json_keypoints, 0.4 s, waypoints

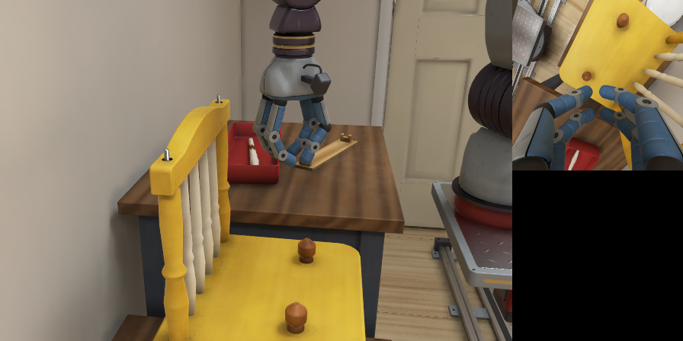R 679 156 924, 0 1 -100, 83 56 0, 8, tips 18 -14 144, 18 10 143, -18 11 143, -18 -11 143. Base. Camera 619 913 1191, 14 -92 -36, -99 -15 0
{"arm": {"points": [679.5, 154.9, 1044.2, 667.3, 148.0, 924.2, 690.7, 163.9, 924.3], "thumb": [18.1, -14.0, 144.5], "index": [18.4, 10.3, 143.2], "middle": [-18.4, 10.9, 143.2], "ring": [-18.4, -10.7, 143.1]}, "base": [0.0, 0.0, 0.000]}

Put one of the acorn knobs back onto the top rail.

{"arm": {"points": [651.6, 136.0, 911.9, 639.7, 117.4, 791.8, 663.8, 155.0, 792.0], "thumb": [18.1, -20.1, 147.1], "index": [18.4, 20.3, 146.4], "middle": [-18.4, 21.0, 146.4], "ring": [-18.4, -20.0, 146.3]}, "base": [0.0, 0.2, 0.000]}
